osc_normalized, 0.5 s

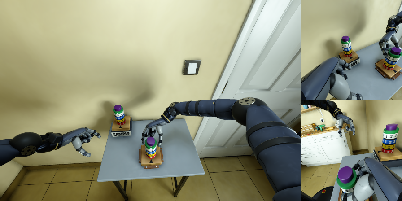R 452 -26 128, -72 19 -67, 26 97 1, 46, tips 15 5 125, 15 88 125, 6 44 74, -10 40 66, -21 39 60. L 423 240 186, -10 -49 -87, -98 21 0, 51, tips 15 -2 124, 15 -92 125, 6 -44 74, -10 -41 66, -21 -39 60. Base. Camera 134 -6 681, 76 -4 -64, -6 -100 0

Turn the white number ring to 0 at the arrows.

[0.003, 0.002, 0.001, 0.000, 0.000, 0.000, 0.33, 0.005, 0.067, 0.000, 0.006, -0.076, 0.000, 0.000, 0.000, 0.000, 0.000, 0.000, 0.000, 0.000, 0.000, 0.000, 0.000, 0.000, 0.000, 0.000, 0.000, 0.000, -0.06, 0.000, 0.000, 0.000, 0.000, 0.000, 0.000, 0.000, 0.000, 0.000, 0.000, 0.000, 0.000, 0.000, 0.000, 0.000, 0.000, 0.000, 0.000]
